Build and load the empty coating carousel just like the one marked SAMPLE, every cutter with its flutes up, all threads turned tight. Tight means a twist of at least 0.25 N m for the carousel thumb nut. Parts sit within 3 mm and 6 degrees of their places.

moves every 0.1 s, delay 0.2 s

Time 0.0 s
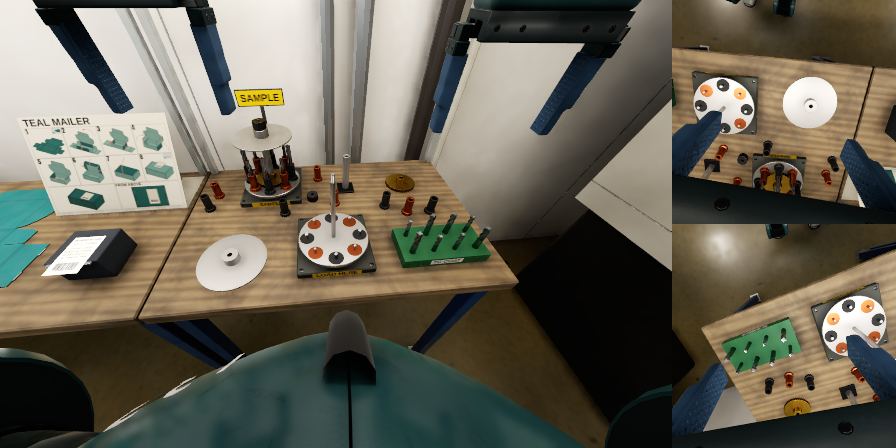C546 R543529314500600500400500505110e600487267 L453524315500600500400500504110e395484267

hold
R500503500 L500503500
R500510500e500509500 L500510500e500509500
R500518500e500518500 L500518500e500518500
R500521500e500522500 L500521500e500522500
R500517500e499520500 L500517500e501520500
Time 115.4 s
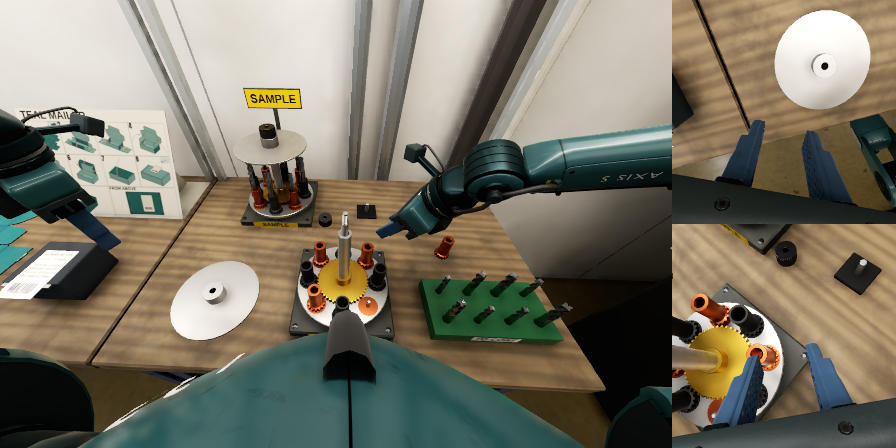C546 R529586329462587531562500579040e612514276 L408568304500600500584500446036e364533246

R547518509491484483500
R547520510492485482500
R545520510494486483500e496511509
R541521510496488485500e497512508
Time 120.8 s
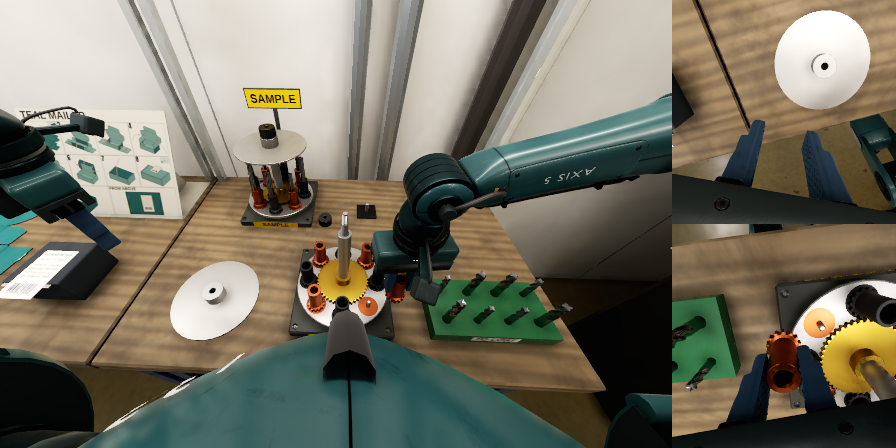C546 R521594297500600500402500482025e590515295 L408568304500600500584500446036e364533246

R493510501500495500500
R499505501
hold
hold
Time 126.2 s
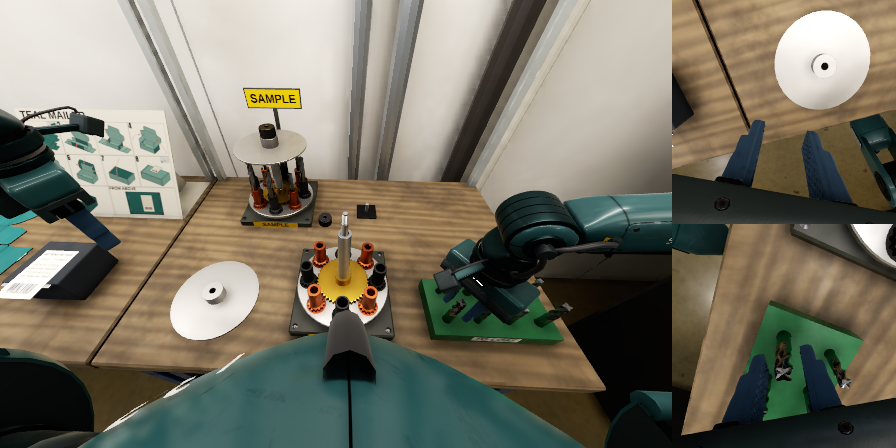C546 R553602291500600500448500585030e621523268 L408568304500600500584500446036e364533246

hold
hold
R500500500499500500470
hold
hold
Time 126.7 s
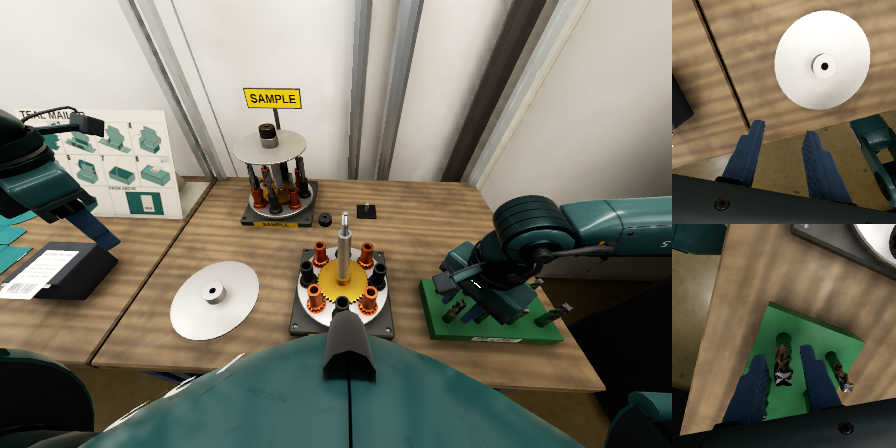C546 R553602291500600500448500585025e621524268 L408568304500600500584500446036e364533246

hold
hold
hold
R500494500
R500483500
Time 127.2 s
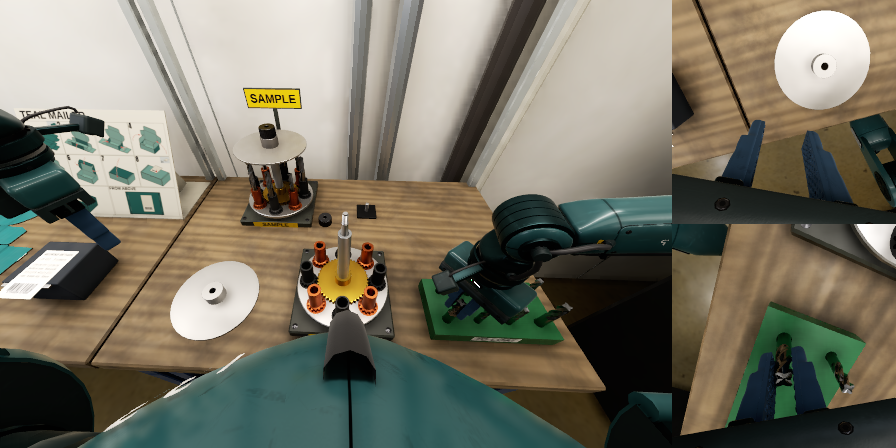C546 R553602291500600500448501585015e621524268 L408568304500600500584500446036e364533246

R499472500e501487492
R497466500501501500500e500484492
R490464501500502500500e494481500
R478462502500504500500e484474512
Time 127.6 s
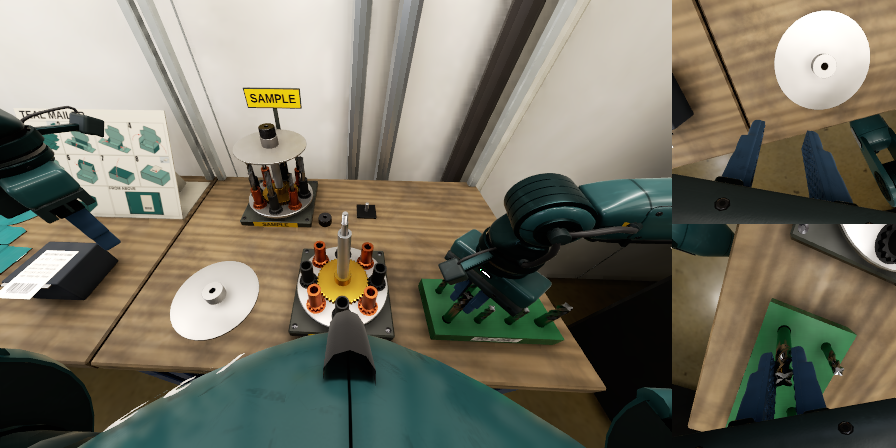C546 R553591291500600500448500586015e621519265 L408567304500600500584500446036e364533246

R466466504500506500500
R457474505500507500500
R452483505500507500500
R450489505500508500500e452477532
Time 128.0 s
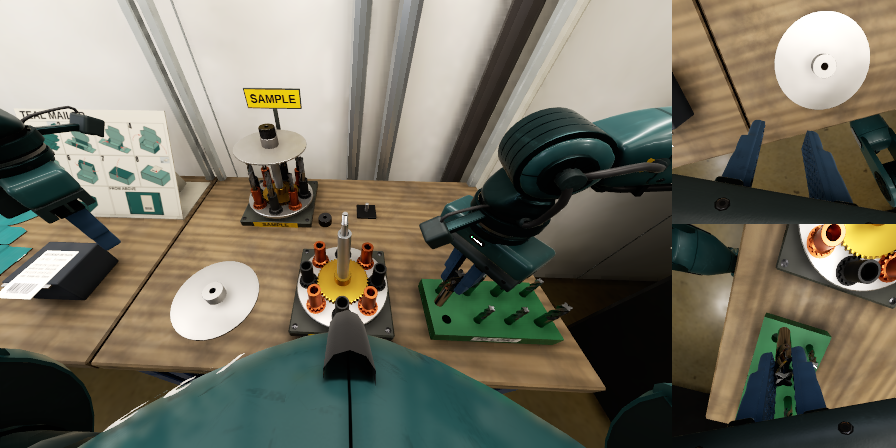C546 R539577292500600500456500590015e610507275 L408568304500600500584500446036e364533246

R449493505500508500500e450480528
R448495506500508501500e449485524
R449496508500508501500
R450496510501508500500
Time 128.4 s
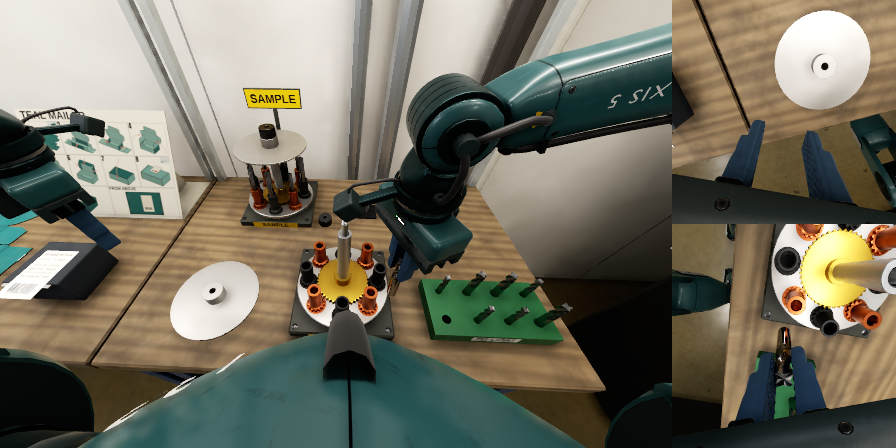C546 R516573295501600499467501594015e587498288 L408568304500600500584500446036e364533246

R450496513501508500500
R451496518500507501500
R457498525500506501500
R466500532501506501500e465507507
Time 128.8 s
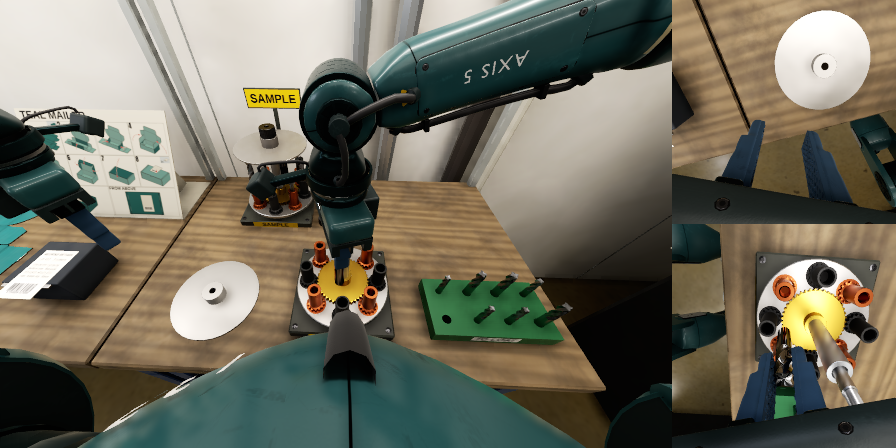C546 R494572300501600499478501598015e565497295 L408568304500600500584500446036e364533246

R476505529501504501500e475508506
R488511518500502500500e486509506
R496511510500501500500
R499505505
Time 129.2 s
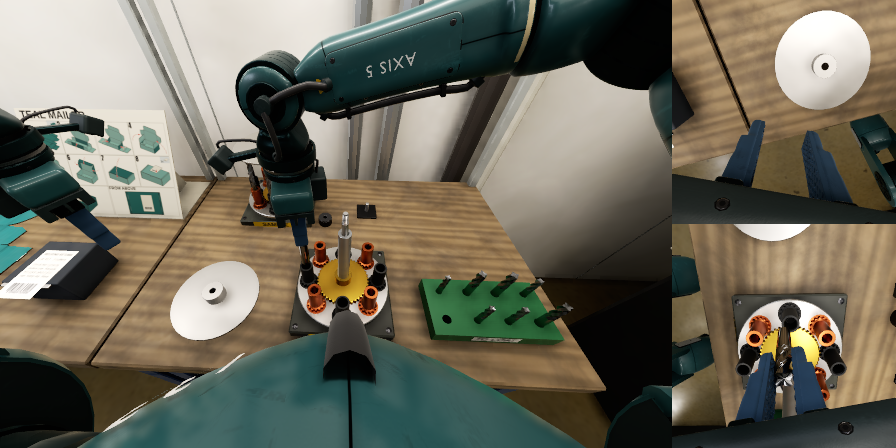C546 R482574311501600499484501599015e553501298 L408568304500600500584500446036e364533246

hold
R501500500
hold
R501500500
R501502500
R502503499
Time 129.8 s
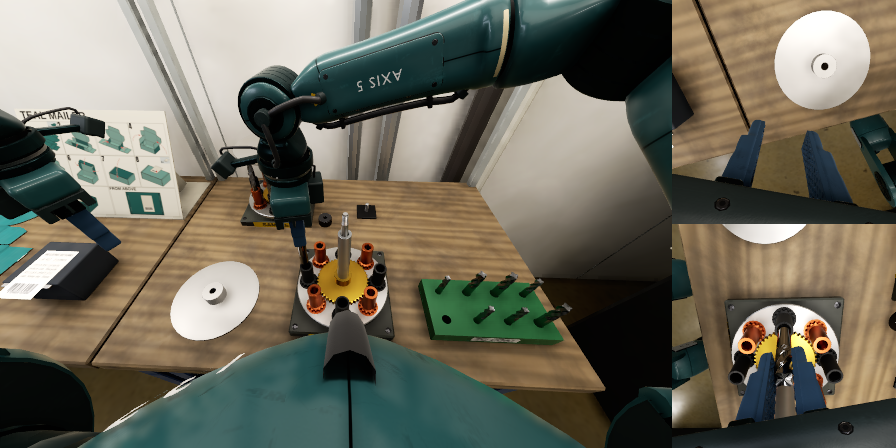C546 R482576312500600499485501599015e553502299 L408568304500600500584500446036e364533246

R502504499500500501500
R501504499
R500504499
R500504500
